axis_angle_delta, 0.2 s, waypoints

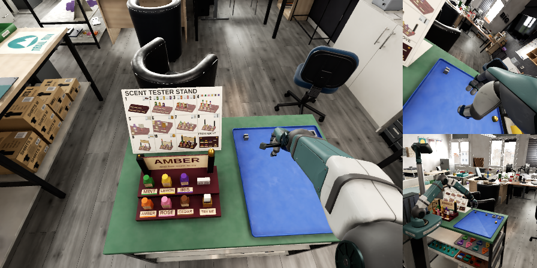R 246 639 150, 0 1 -100, 31 95 1, 39, tips 15 20 124, 21 73 125, 4 73 126. Base. Head 87 53. Camera -56 248 776, 3 61 -80, 100 -5 0

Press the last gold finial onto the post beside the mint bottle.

position: 5.4 0.6 -2.3; rotation: 0.24 -0.50 -0.83 0.8; gripper: 3.9; thumb: -0.1 0.0 0.0; index: 0.0 0.0 0.0; middle: 0.0 0.0 0.0
base: 0.1 0.0 0.0
